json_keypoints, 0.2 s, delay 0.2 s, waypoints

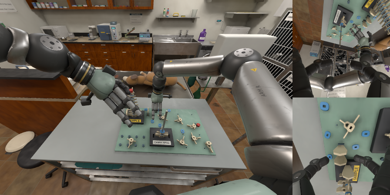R 598 -164 112, 6 3 -100, -99 15 -6, 57, tips 0 -38 135, 23 103 129, 0 37 137, -23 102 129. L 407 -7 395, 7 -69 -72, 99 11 -1, 38, tips 0 29 129, 23 -101 131, 0 -27 131, -23 -101 131. Base. Camera 138 -14 635, 73 -13 -67, -18 -98 0
{"right": {"points": [590.2, -167.1, 231.5, 635.5, -169.4, 114.0, 559.8, -157.9, 109.6], "thumb": [0.0, -37.6, 135.1], "index": [23.0, 102.5, 129.2], "middle": [0.0, 36.8, 136.9], "ring": [-23.0, 102.5, 129.3]}, "left": {"points": [398.0, 75.7, 481.9, 435.7, -3.5, 395.0, 377.7, -10.0, 395.3], "thumb": [0.0, 29.1, 128.6], "index": [23.0, -100.9, 130.7], "middle": [0.0, -27.0, 130.6], "ring": [-23.0, -100.7, 131.0]}, "base": [0.0, 0.0, 0.000]}

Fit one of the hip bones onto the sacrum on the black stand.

{"right": {"points": [598.6, -156.4, 215.7, 643.6, -166.6, 98.4, 568.8, -149.3, 93.4], "thumb": [0.0, -38.7, 135.3], "index": [23.0, 102.5, 129.1], "middle": [0.0, 36.7, 136.6], "ring": [-23.0, 102.5, 129.5]}, "left": {"points": [398.7, 75.9, 482.3, 435.8, -3.5, 395.2, 377.2, -9.0, 395.1], "thumb": [0.0, 29.8, 130.2], "index": [23.0, -102.8, 129.0], "middle": [0.0, -27.4, 130.4], "ring": [-23.0, -103.0, 128.6]}, "base": [-0.4, -0.1, 0.000]}
